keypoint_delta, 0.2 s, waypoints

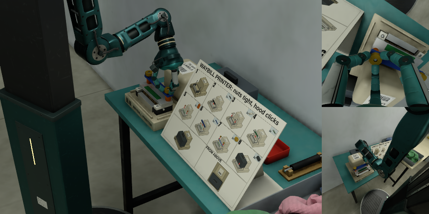R 28 859 1419, 0 100 0, -45 0 89, 24, tips 0 -21 153, 18 10 153, -17 10 153. Base. Camera 994, 0 55 83, 100 0 0

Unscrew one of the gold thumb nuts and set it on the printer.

R500502501498499519503499481t500526484i468481475m531482476 B500500500
